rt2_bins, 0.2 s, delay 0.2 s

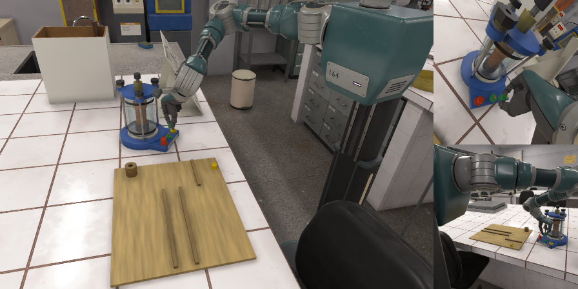R 432 -409 90, 0 0 -100, 12 -99 0, 5, tips 15 32 124, 16 59 125, 7 45 63, -10 42 56, -22 42 51. Base. Camera 785 511 644, -43 -72 -55, -87 49 4

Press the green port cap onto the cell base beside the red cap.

0 128 128 127 128 128 128 255 128 128 128 128 128 128 128 128 128 128 128 128 128 128 128 128 128 128
